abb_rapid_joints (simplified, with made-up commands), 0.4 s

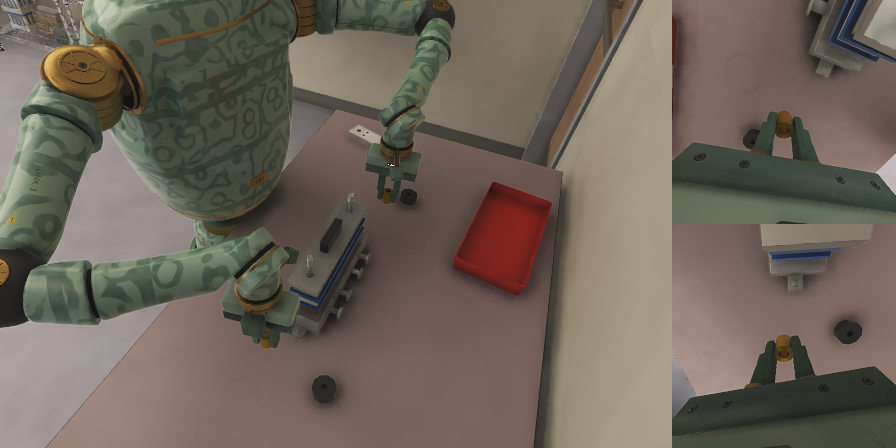R joints 66 55 -77 114 104 -105 -23, 410 -255 86, 0 0 -100, 92 40 0, 21. L joints 92 46 -109 121 103 -87 32, 374 188 89, -1 1 -100, -94 -34 0, 21. Torso joints 381. Base. Camera 705 -496 752, -40 57 -72, 79 61 5
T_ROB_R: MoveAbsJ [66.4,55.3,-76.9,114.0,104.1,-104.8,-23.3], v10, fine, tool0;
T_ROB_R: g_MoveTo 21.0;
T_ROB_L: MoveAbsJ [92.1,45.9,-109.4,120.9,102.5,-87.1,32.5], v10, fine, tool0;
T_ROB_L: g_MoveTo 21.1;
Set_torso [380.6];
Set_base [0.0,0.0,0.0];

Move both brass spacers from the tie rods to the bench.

T_ROB_R: MoveAbsJ [58.7,54.2,-77.5,108.2,93.3,-95.8,-20.8], v200, fine, tool0;
T_ROB_R: g_MoveTo 0.3;
T_ROB_L: MoveAbsJ [82.7,45.7,-110.2,115.0,91.9,-81.0,21.8], v200, fine, tool0;
T_ROB_L: g_MoveTo 0.0;
Set_base [0.2,0.0,0.0];
